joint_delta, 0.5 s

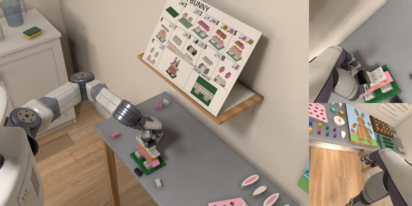R joints 68 62 -42 135 -112 102 -120, 444 -238 1026, 0 0 -100, 100 0 0, 96, tips 15 -12 123, 21 106 124, 4 106 125, -13 107 122, -28 104 102. L joints 63 61 -56 126 49 -105 82, 491 303 932, -5 1 -100, -84 -54 4, 16, tips 15 -24 124, 15 -64 125, 7 -45 63, -10 -43 56, -22 -42 51. Torso joints 621. Base. Camera 449 -612 1944, 4 75 -66, 100 -6 0

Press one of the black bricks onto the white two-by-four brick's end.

R500499500500500500500500 L509498508499512489495485t502475492i504523491m500500500r500500500l500500500 B500500500
